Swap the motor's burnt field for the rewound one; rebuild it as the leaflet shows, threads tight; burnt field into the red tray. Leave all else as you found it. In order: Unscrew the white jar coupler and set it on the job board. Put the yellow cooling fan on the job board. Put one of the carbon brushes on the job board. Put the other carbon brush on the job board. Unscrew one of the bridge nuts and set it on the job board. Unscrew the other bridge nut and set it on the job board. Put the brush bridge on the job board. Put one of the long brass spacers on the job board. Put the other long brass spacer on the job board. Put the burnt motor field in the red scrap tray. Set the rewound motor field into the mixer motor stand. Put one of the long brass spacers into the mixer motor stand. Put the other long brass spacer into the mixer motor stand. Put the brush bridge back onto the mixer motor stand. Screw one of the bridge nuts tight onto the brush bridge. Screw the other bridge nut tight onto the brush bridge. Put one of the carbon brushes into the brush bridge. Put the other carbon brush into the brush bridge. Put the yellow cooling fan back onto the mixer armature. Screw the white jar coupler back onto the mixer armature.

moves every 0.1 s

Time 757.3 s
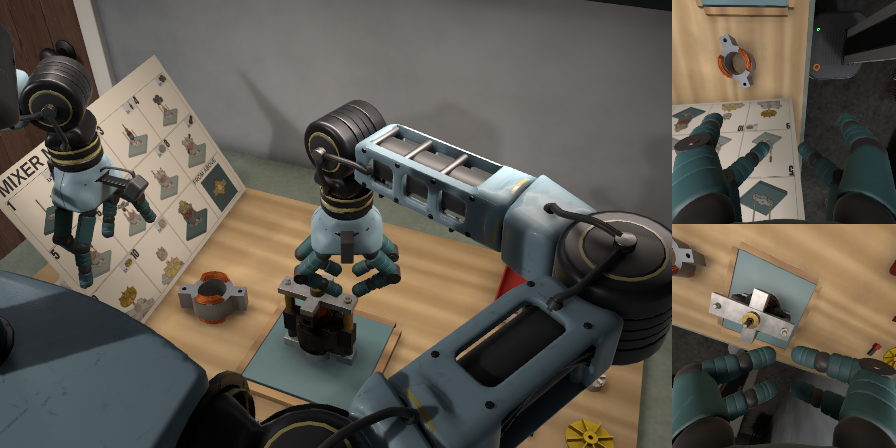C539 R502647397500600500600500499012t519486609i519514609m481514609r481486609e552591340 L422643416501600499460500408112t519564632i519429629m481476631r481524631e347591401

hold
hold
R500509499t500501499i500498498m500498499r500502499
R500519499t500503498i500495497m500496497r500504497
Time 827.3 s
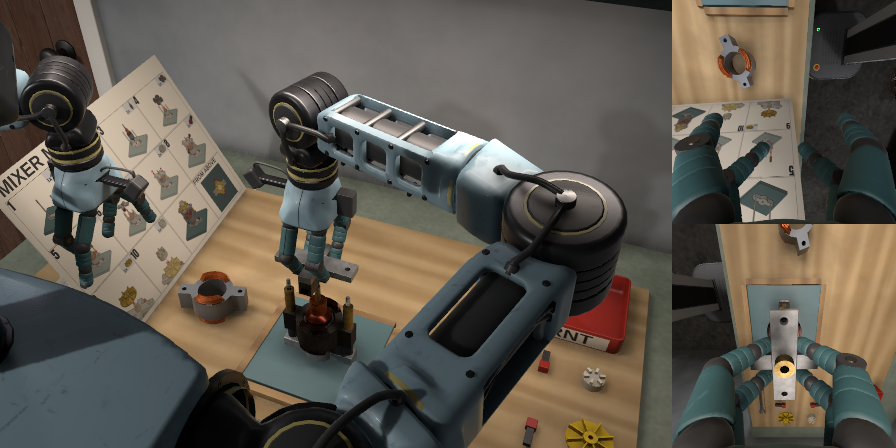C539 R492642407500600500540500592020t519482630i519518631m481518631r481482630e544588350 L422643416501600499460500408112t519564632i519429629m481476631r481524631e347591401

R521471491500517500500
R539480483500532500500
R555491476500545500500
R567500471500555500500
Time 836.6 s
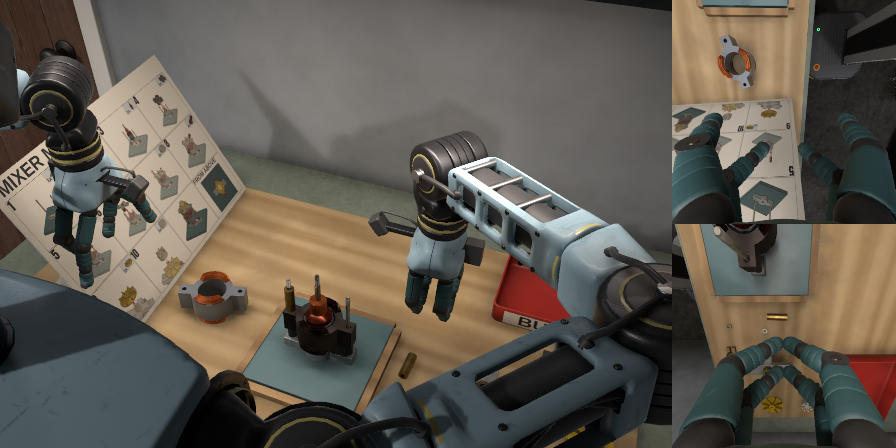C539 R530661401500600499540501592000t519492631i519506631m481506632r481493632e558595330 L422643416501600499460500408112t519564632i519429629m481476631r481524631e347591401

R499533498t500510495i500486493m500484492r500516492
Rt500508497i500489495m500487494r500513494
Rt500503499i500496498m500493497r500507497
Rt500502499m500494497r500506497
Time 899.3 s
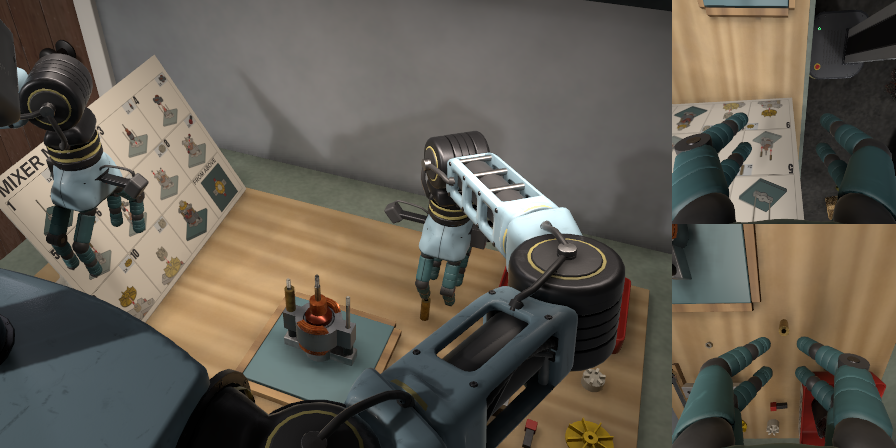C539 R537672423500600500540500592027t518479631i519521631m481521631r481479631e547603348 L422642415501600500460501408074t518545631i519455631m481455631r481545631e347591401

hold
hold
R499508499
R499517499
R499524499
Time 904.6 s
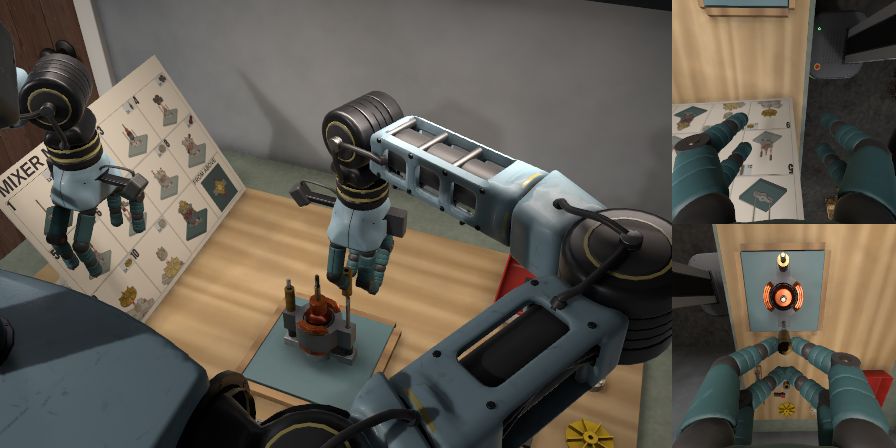C539 R506646400499600501540500592008t518489630i519513631m481507630r481496630e553589339 L422642416501600500460501408074t518545631i519455631m481455631r481545631e347591401

R501504497
R501506498
R501507498501500500500
R500507499
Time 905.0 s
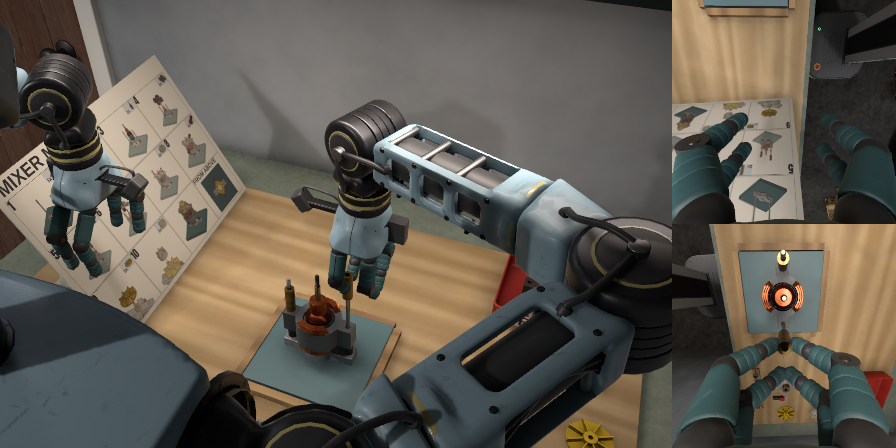C539 R507648400499600503540498591008t518489630i519513631m481507630r481496630e554590337 L422642415501600500460501408074t518545631i519455631m481455631r481545631e347591401

R500506499
hold
hold
hold
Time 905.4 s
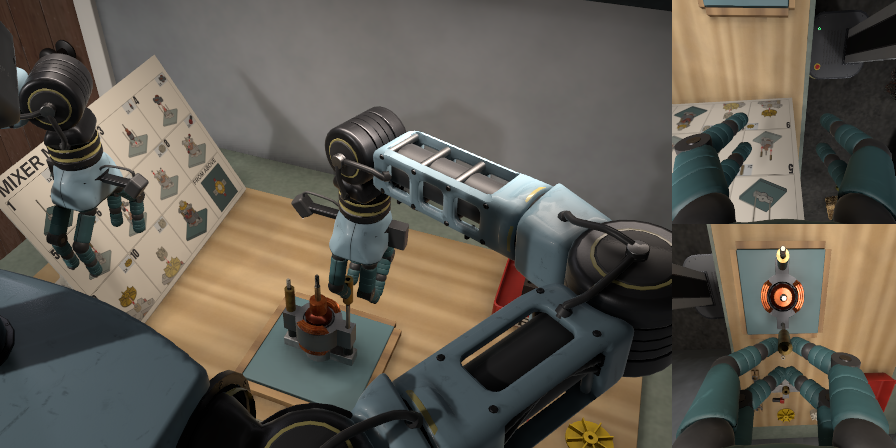C539 R507650400499600503540497591008t518489630i519513631m481507630r481496630e554591337 L422642416501600500460501408074t518545631i519455631m481455631r481545631e347591401

hold
R499509499
R499519499t500509497i500484493
R500527499
R500530499
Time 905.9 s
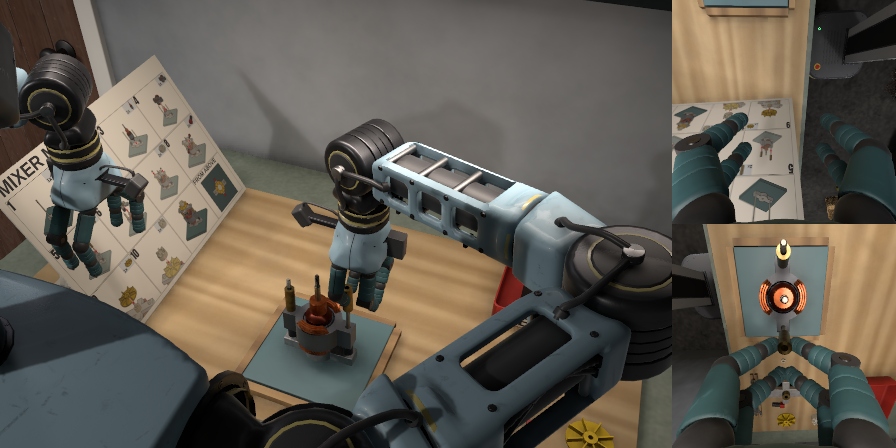C539 R507655400499600503540497591008t518489631i519513630m481507630r481496630e554593338 L422642416501600500460501408074t518545631i519455631m481455631r481545631e347591401

R500526498
R500519498
R500511498
hold
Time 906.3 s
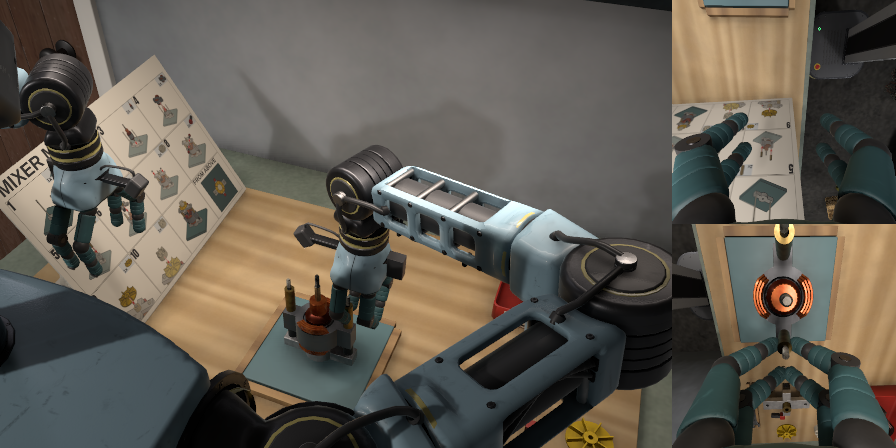C539 R507662400499600503540497591008t518489631i519513630m481507630r481496630e554596338 L422642416501600500460501408074t518545631i519455631m481455631r481545631e347591401

hold
hold
R500500499500499500500t500504499i500492497m500493497r500508497
Rt500499500i500499500m500500501r500499500
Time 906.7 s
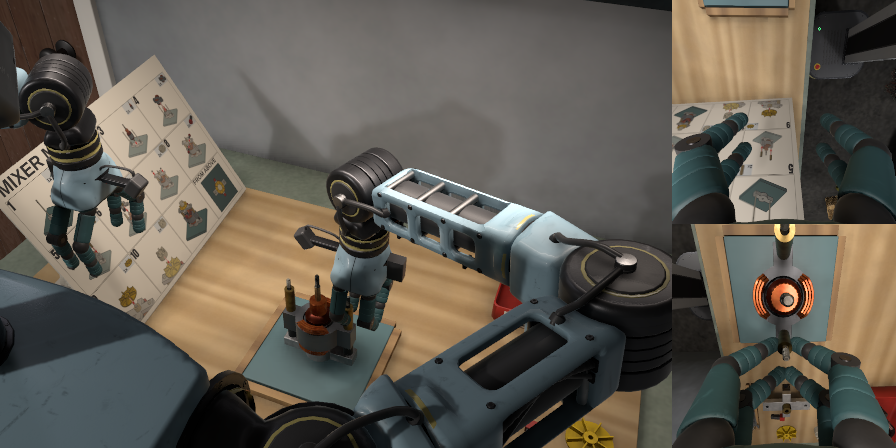C539 R507663400499600504540497592009t518489631i519513631m481507631r481495631e554596338 L422642416501600500460501408074t518545631i519455631m481455631r481545631e347591401

Rt500498500i500502500m500502500r500498500
R499499499t500496500i500504500m500504500r500496500
R499491499t500490500i500511500m500512500r500486500
R500481499t500486500i500515500m500516500r500481500
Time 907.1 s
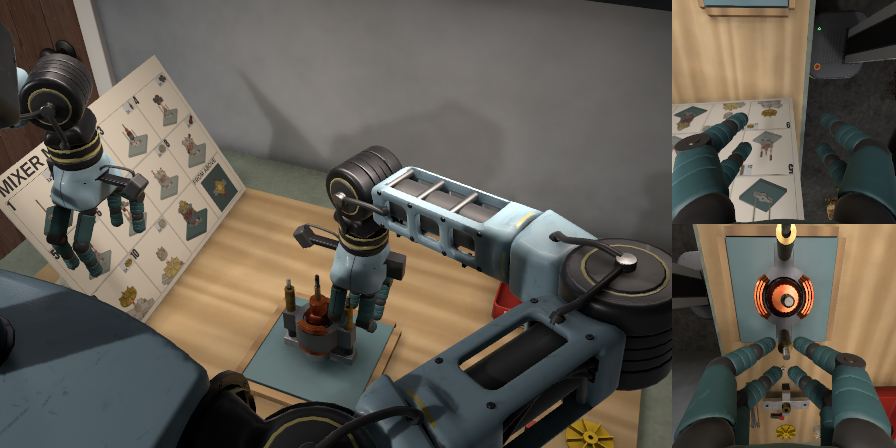C539 R507662400499600503540497592018t518484631i519518631m481512631r481490631e554596338 L422642416501600500460501408074t518545631i519455631m481455631r481545631e347591401

R500471499t500490500i500509500m500514500
R500466499
R499464499
R502465498500503500500i500499500e499484498
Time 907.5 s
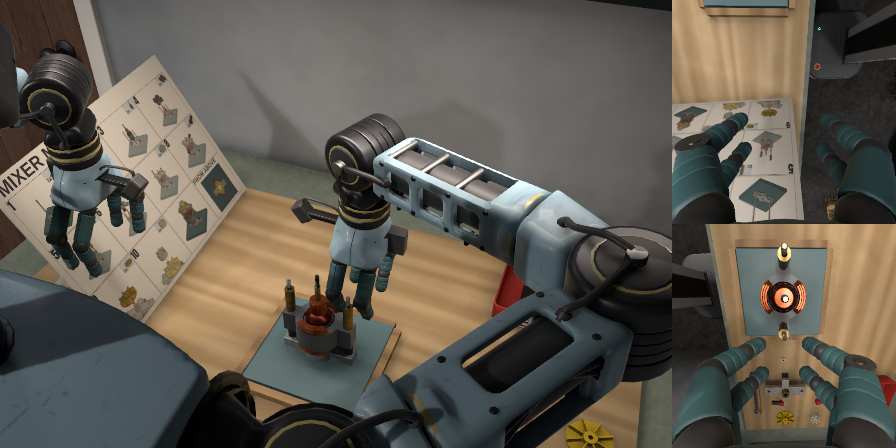C539 R507650400499600504540497592037t518474631i519527631m481525631r481475631e554592337 L422642416501600500460501408074t518545631i519455631m481455631r481545631e347591401

R515469493500518500500m500501500
R531477487499535501500
R546491481498551501500
R555505477498561501500
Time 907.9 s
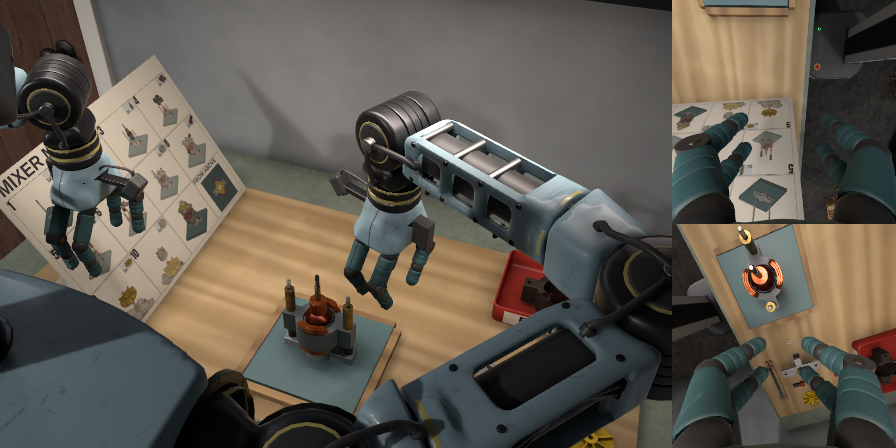C539 R515643397499600503567498574036t518474631i519526631m481526631r481474631e557589331 L422642416501600500460501408074t518545631i519455631m481455631r481545631e347591401

R558524476498564501500
R556540477498564501500
R552553478498560500500e510517467
R548559480498555500500
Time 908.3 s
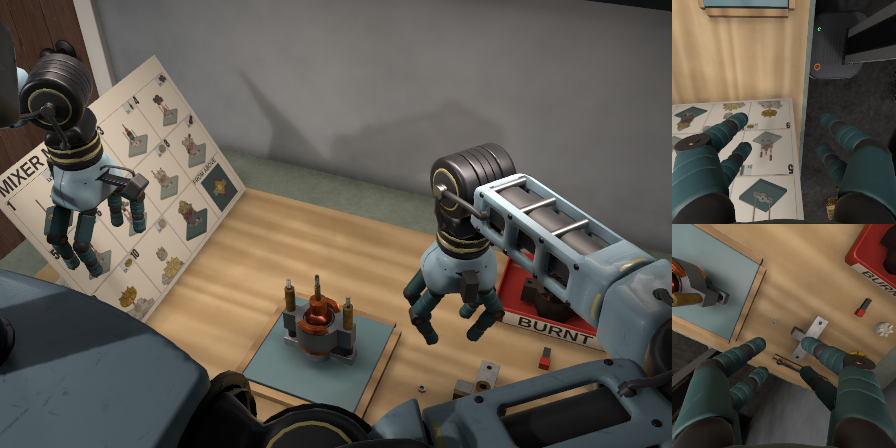C539 R536657389499600501600501501036t518474631i519526631m481526631r481474631e562595317 L422642415501600500460501408074t518545631i519455631m481455631r481545631e347591401

R541556482499547499500
R533548485499538499500
R521531490499524499500
R510515495500512499500
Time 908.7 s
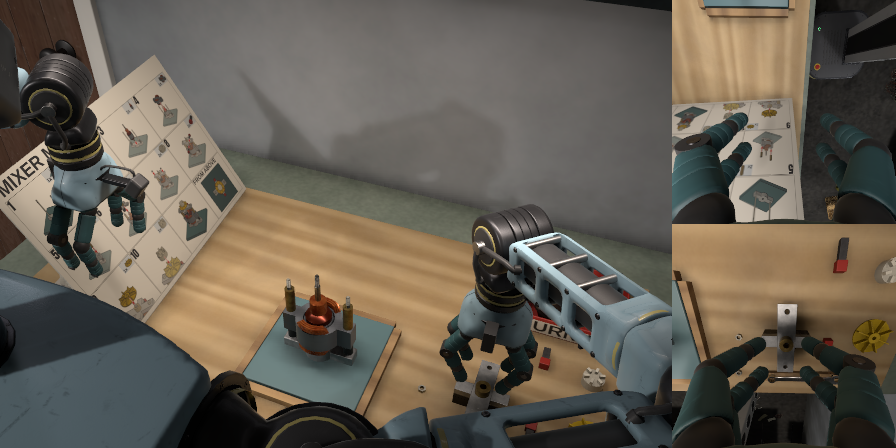C539 R547672384499600500592500461036t518474631i519526631m481526631r481474631e563599311 L422642415501600500460501408074t518545631i519455631m481455631r481545631e347591401

hold
hold
hold
hold
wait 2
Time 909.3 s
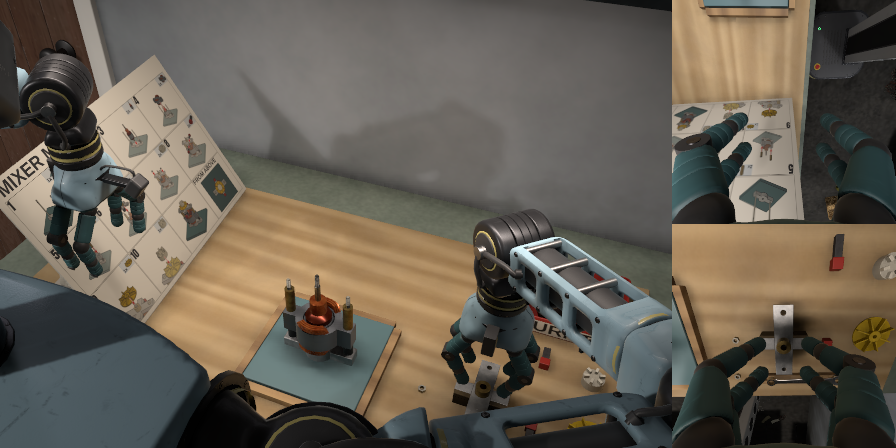C539 R547673384500600500591500459036t518474631i519526631m481526631r481474631e563600311 L422642415501600500460501408074t518545631i519455631m481455631r481545631e347591401

hold
R498499500
hold
hold
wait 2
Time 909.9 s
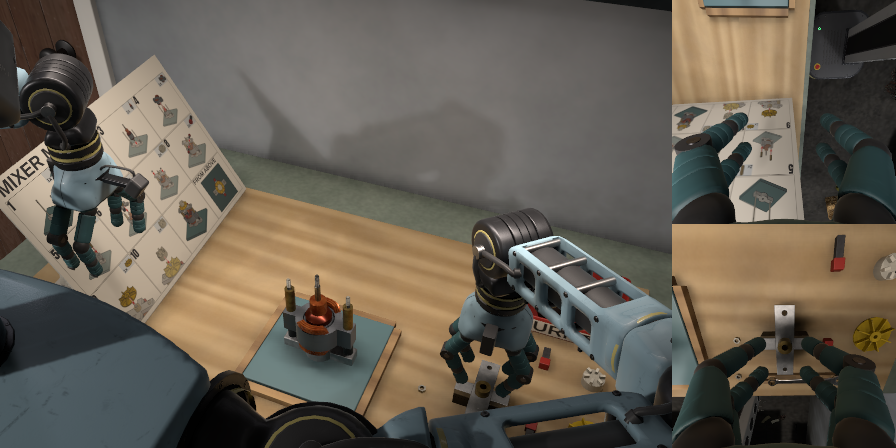C539 R547673384500600500591500460036t518474631i519526631m481526631r481474631e563600311 L422642416501600500460501408074t518545631i519455631m481455631r481545631e347591401

R500508499
R500517499
R500523499
R499524499
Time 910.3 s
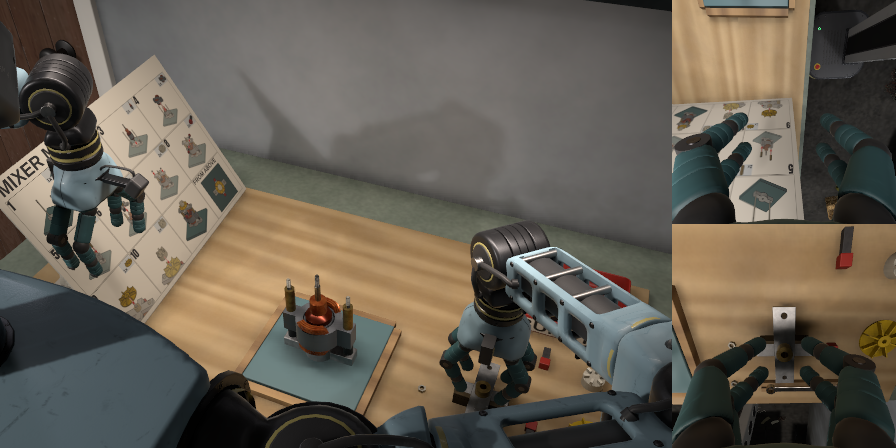C539 R547678384500600500591500460036t518474631i519526631m481526631r481474631e563601312 L422642416501600500460501408074t518545631i519455631m481455631r481545631e347591401

R499521499
R500517499
hold
R499504499
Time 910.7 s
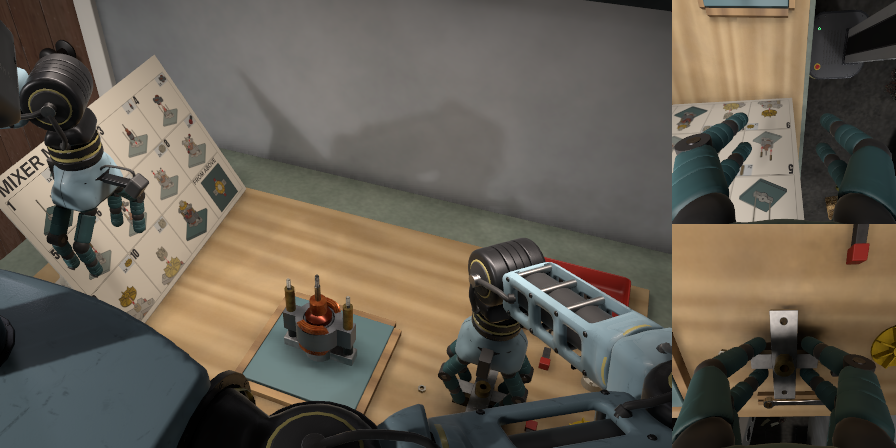C539 R547683384500600500591500460036t518474631i519526631m481526631r481474631e563603314 L422642416501600500460501408074t518545631i519455631m481455631r481545631e347591401

R499501499
hold
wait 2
Rt500505500i500495500m500495500r500505500
hold
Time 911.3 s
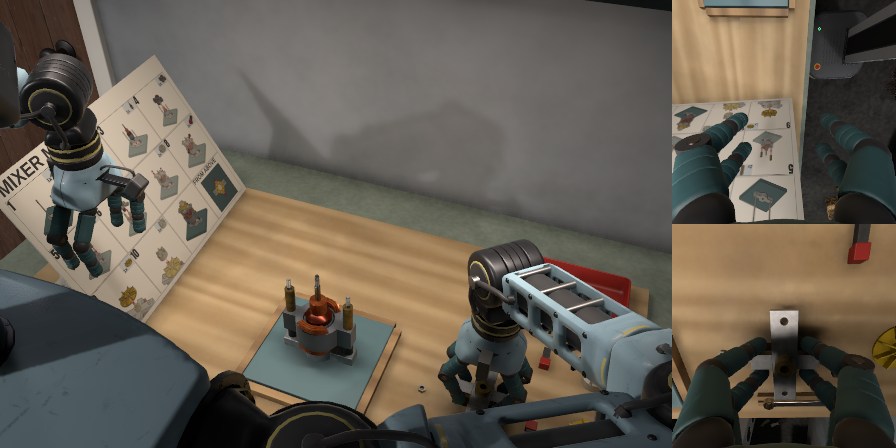C539 R547684384500600500591500460032t518476631i519524631m481524631r481476631e563603314 L422642416501600500460501408074t518545631i519455631m481455631r481545631e347591401

Rt500505500i500495500m500495500r500505500
Rt500505500i500495500m500495500r500505500
Rt500505500i500495500m500495500r500505500
Rt500505500i500495500m500495500r500505500
Rt500504499i500493498m500493498r500507498
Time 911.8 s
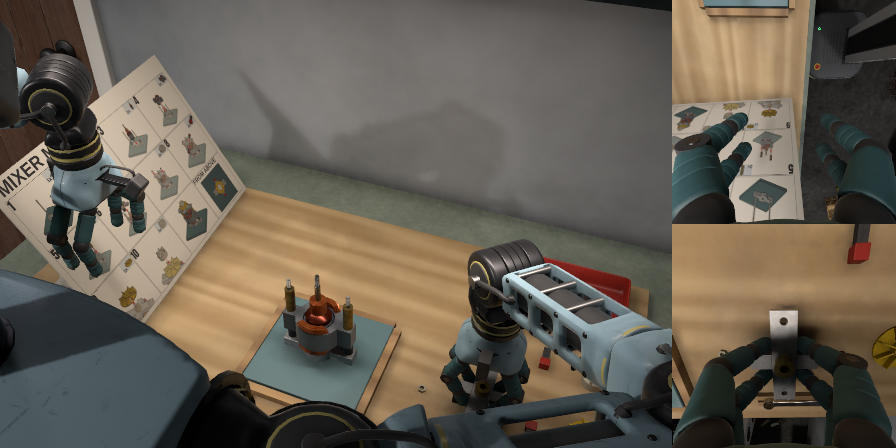C539 R547684384500600500591500460022t518481631i519519631m481520632r481481631e563603314 L422642415501600500460501408074t518545631i519455631m481455631r481545631e347591401

Rt500512495i500481492m500481492r500518492
Rt500519491i500470485m500470485r500529485
Rt500520490i500469484m500469483r500530484
R499498499
R499495499
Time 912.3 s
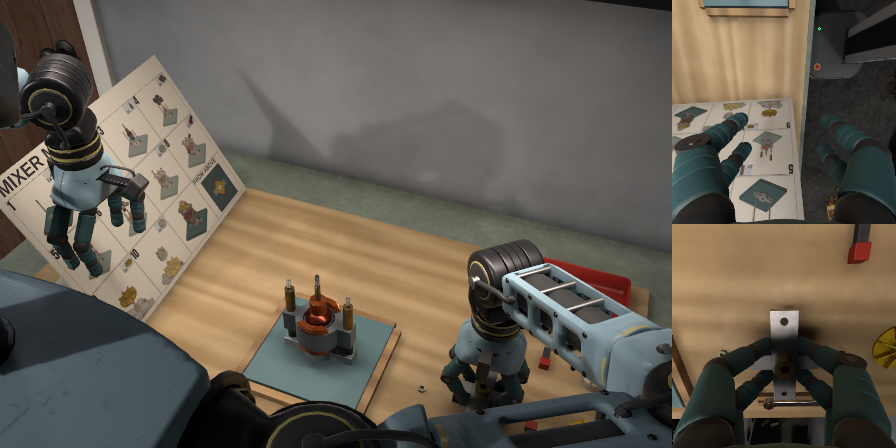C539 R547684384500600500591500460020t518483630i519519631m481518631r481483631e563603314 L422642416501600500460501408074t518545631i519455631m481455631r481545631e347591401

R499487499t500519492
R499475499500499500500
R493461502500494500500
R483448506500486500500e499484504 Le502500501
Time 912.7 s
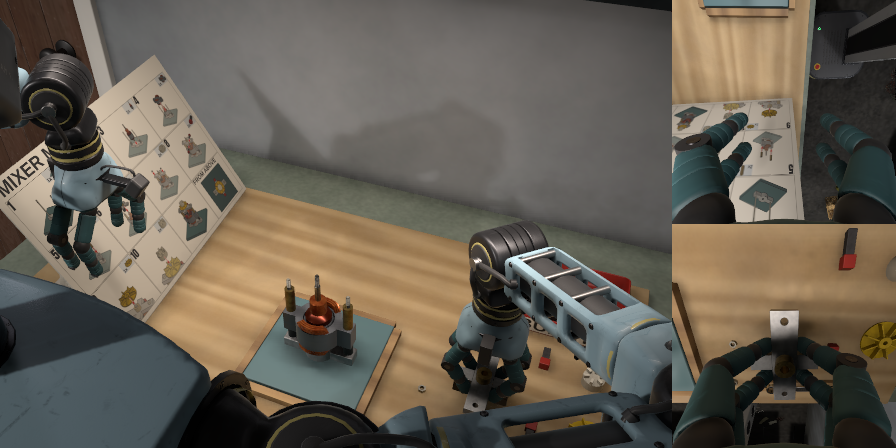C539 R546675385500600500593500463020t518483630i519519631m481518631r481483631e563601312 L422642415501600500460501408074t518545631i519455631m481455631r481545631e347591401

R474440510500478500500e498480510
R468436512499473500500
R465435513499470500500
R462435514500468500500
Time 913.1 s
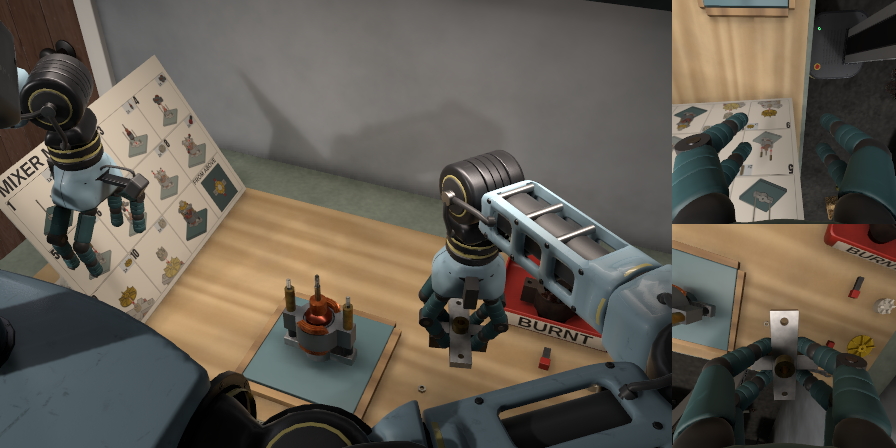C539 R536654389500600500600500493020t518483630i519519631m481518631r481483631e562595316 L422642416501600500460500408074t518545631i519455631m481455631r481545631e347591401

R457441515500464500500
R450451518500457500500
R442465522500450500500
R436480525500445500500e475486550
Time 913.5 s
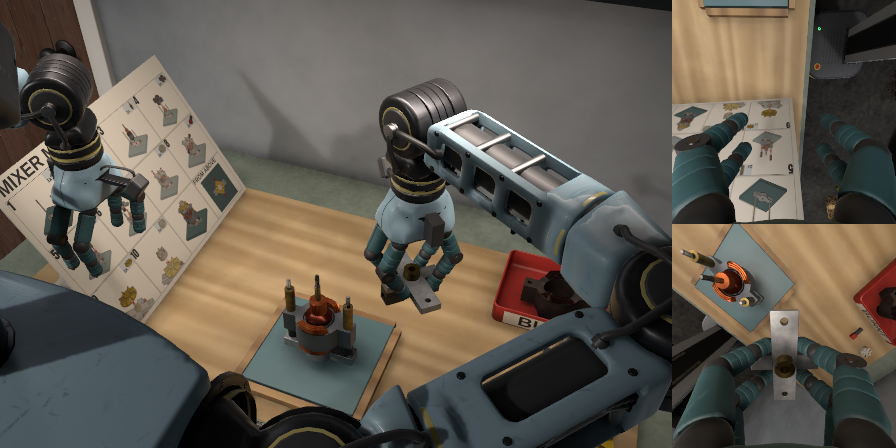C539 R519639396501600500590499543020t518483630i519518631m481518631r481483631e558588328 L422642415500600500460501408074t518545631i519455631m481455631r481545631e347591401

R432492526500442500500e470490552
R431499526500442501500e466493551
R442508521500451501500e469501543
R462520513500468501500
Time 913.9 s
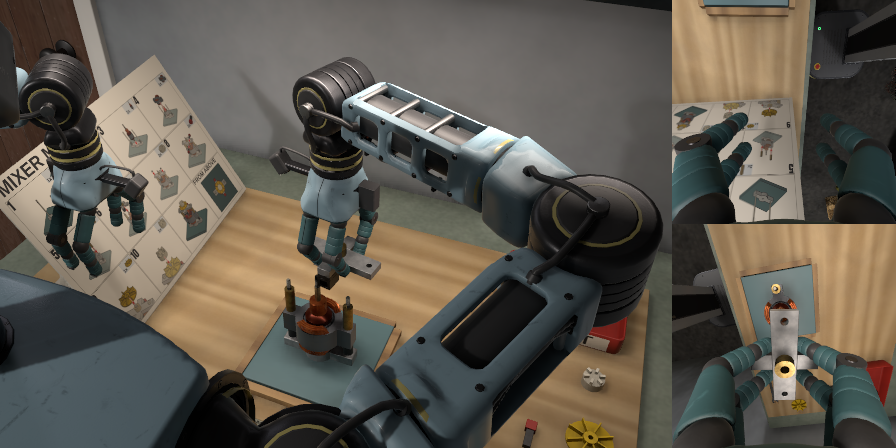C539 R499638404500600500553500585020t518483630i519519631m481518631r481483631e548586345 L422642416501600500460501408074t518545631i519455631m481455631r481545631e347591401

R481524505501483501500
R494518501
hold
hold
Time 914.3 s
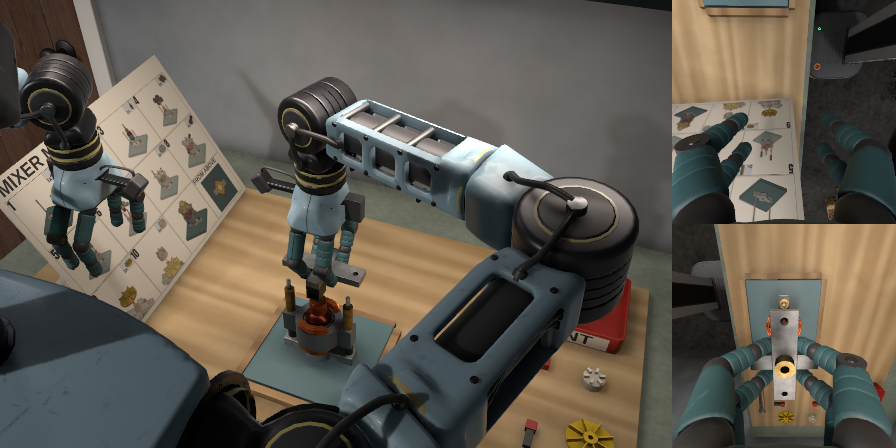C539 R495645406500600500540500592020t518483630i519519631m481518631r481483631e546588348 L422642416501600500460501408074t518545631i519455631m481455631r481545631e347591401

hold
hold
hold
hold
R501499498
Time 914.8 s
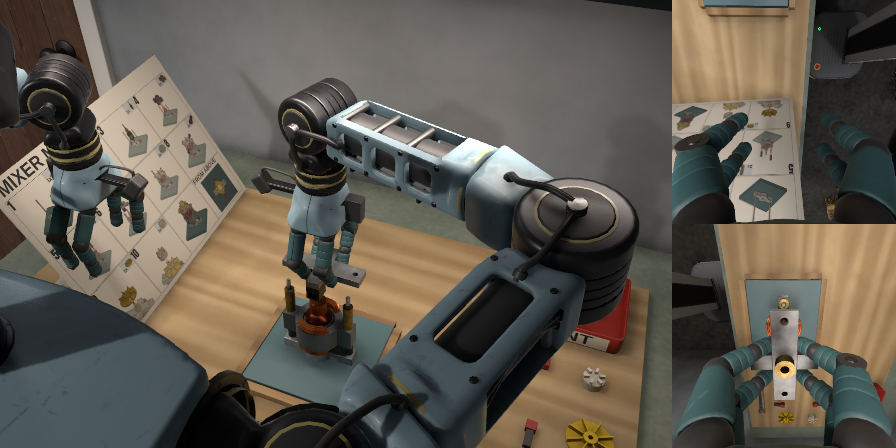C539 R495645406499600500540500592020t518483630i519519631m481518631r481483631e546589348 L422642416501600500460501408074t518545631i519455631m481455631r481545631e347591401

R502499498
hold
hold
hold
R494503500501500499500
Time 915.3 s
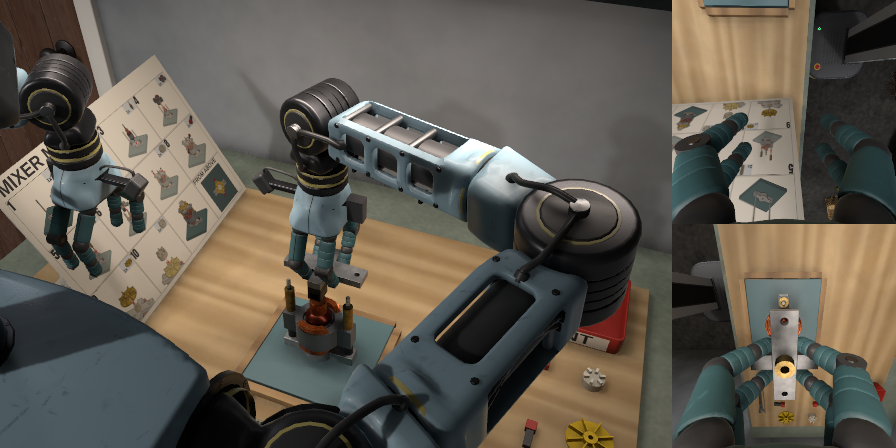C539 R495645405499600500540500592020t518483630i519519631m481518631r481483631e546589348 L422642416501600500460501408074t518545631i519455631m481455631r481545631e347591401

R490507502t500518493i500469483
R490510502501500499500
R494511501
R498511500
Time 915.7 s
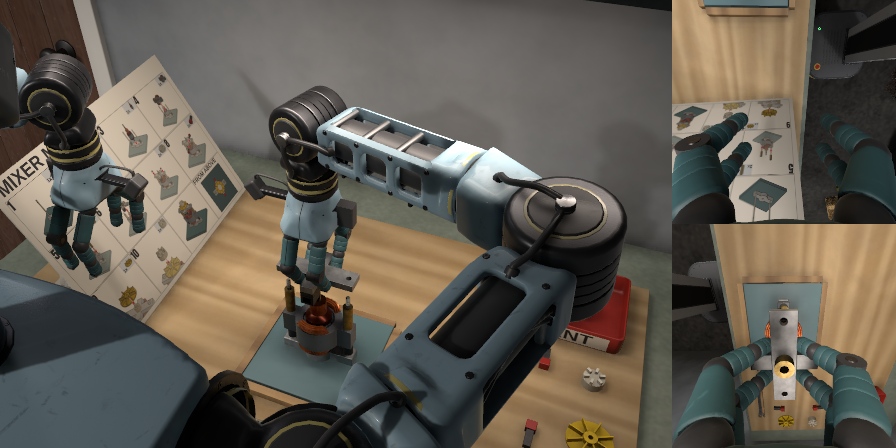C539 R492648406501600501540499592020t518482630i519518631m481518631r481482631e544590350 L422642416501600500460501408074t518545631i519455631m481455631r481545631e347591401

R500510499
R500510498
R500511498
R500511499
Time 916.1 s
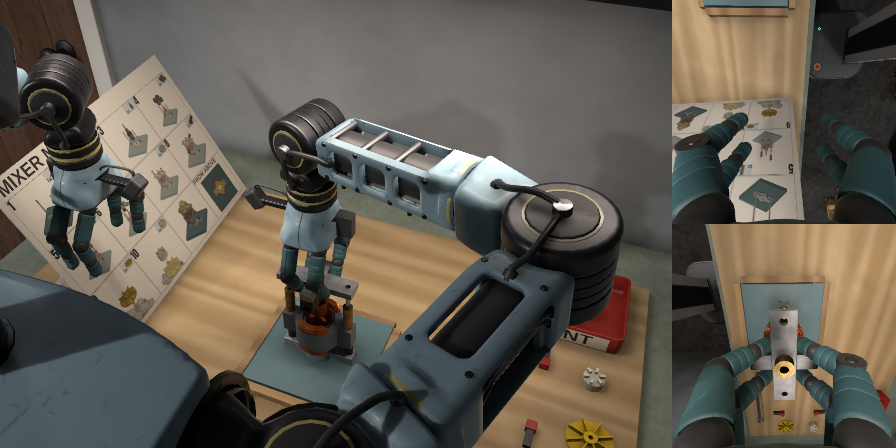C539 R492651406501600501540498592020t518482630i519518631m481518631r481482631e544591350 L422642416501600500460501408074t518545631i519455631m481455631r481545631e347591401

R500510499
R500506499
hold
hold
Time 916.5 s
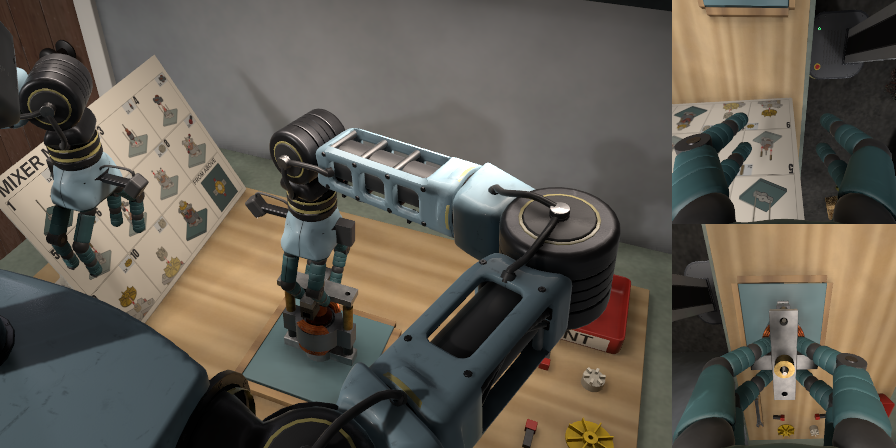C539 R492655407501600501540499592020t518482630i519518631m481518631r481482631e544593350 L422642416501600500460501408074t518545631i519455631m481455631r481545631e347591401

hold
R500503499
R501507499
R501510499
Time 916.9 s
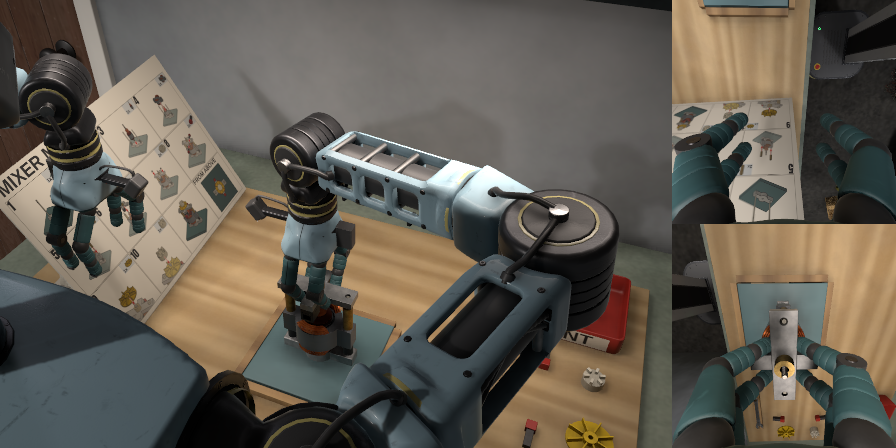C539 R492656407501600501540498592020t518482630i519518631m481518631r481482631e544593350 L422642416501600500460501408074t518545631i519455631m481455631r481545631e347591401

R500510498
hold
hold
hold
R500501499500499500500t500514495i500476489m500476489r500523490
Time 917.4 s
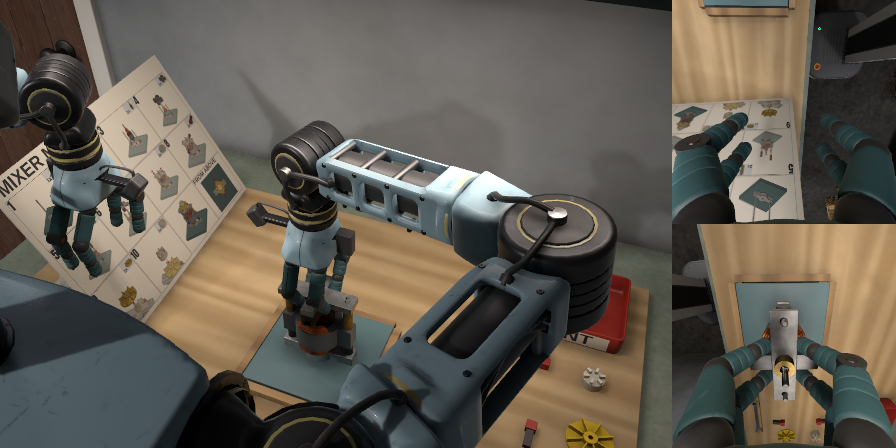C539 R492658406501600501540498592020t518482630i519518631m481518631r481482631e544594351 L422642416501600500460501408074t518545631i519455631m481455631r481545631e347591401

Rt500505498i500492497m500492497r500508497
Rt500499500i500501500m500501500r500499500
R501499499t500497500i500503500m500503500r500497500
R501489499t500495500i500504500m500505500r500495500
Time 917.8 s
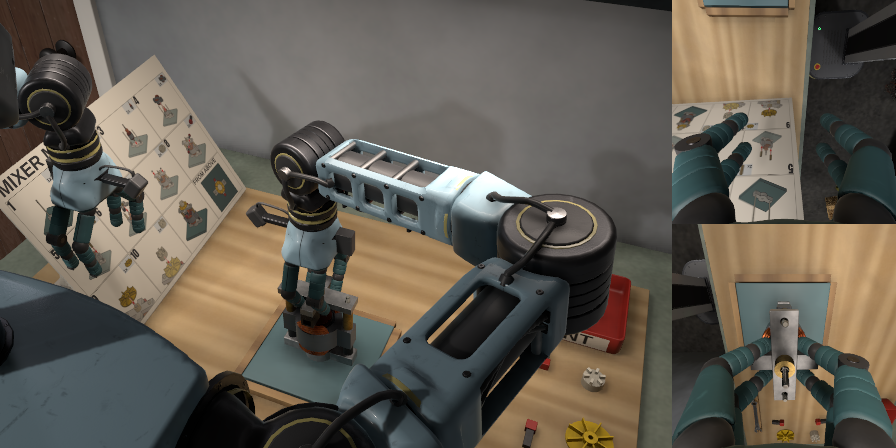C539 R492658406501600501539498592023t518481630i519520631m481520631r481481631e544594351 L422642415501600500460501408074t518545631i519455631m481455631r481545631e347591401

R501476499t500493500i500506500m500506500r500493500
R500467498
R499465498t500497500i500503500r500497500
R499475498m500501500
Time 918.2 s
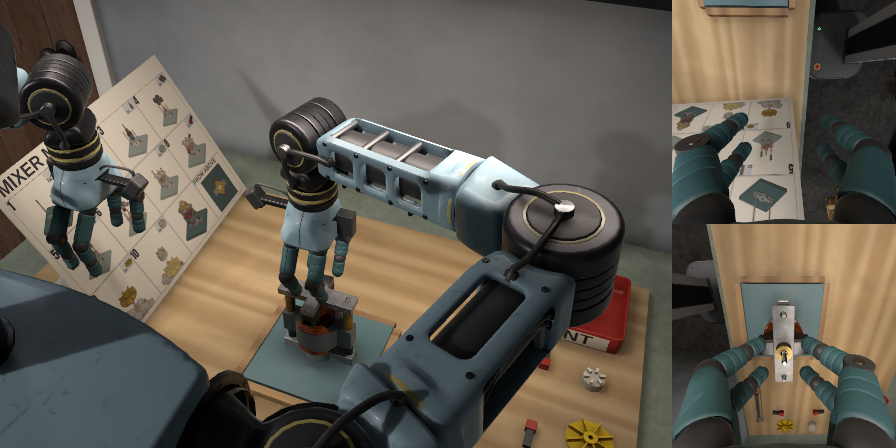C539 R492649406500600502539498592036t518474631i519526631m481526631r481474631e545591350 L422642416501600500460501408074t518545631i519455631m481455631r481545631e347591401

R500486499
hold
hold
hold
